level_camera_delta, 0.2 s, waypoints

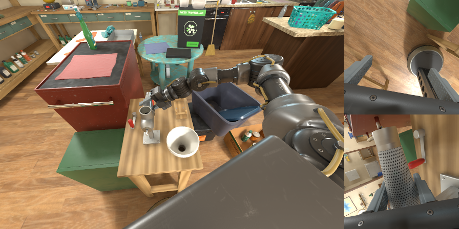R -134 456 439, -86 50 -8, 50 86 4, 46. L -566 254 -3, 0 100 0, 88 0 48, 110. Base. Head -28 50. Camera 607, 0 76 65, 100 0 0

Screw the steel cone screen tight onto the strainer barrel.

R504507499505499449490 L499501499500500500500 B500500500
